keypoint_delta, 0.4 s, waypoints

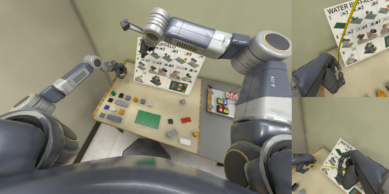R -16 362 463, -22 97 2, 10 0 100, 0, tips 18 37 106, 23 52 107, 7 45 63, -10 43 56, -22 42 51. L -146 554 480, 35 92 -16, -33 -4 -94, 0, tips 17 -35 106, 19 -56 108, 7 -44 65, -9 -41 58, -21 -40 52. Base. Camera 670, 0 87 49, 100 0 0

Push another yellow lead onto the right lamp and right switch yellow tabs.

R534540497452484500453484509t500505498i498493495m500499501r500500500l500500500 L495459498485504503485505503t501493497i502507496m500499499r499500499l500499499 B500500500
